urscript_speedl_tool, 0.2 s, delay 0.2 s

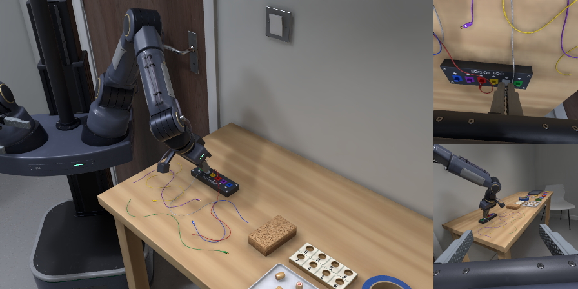R -559 651 1034, 97 7 -22, -22 1 -98, 110. L -61 797 1076, 37 86 35, -70 1 72, 3. Camera 840, -2 56 83, 100 3 0

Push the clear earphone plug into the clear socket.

speedl(in_tool([0.000, 0.000, 0.000, 0.00, 0.00, 0.00]), a=5) # right
rq_move(0) # right
speedl(in_tool([0.009, 0.002, 0.020, 0.00, 0.00, 0.00]), a=5) # left
rq_move(255) # left
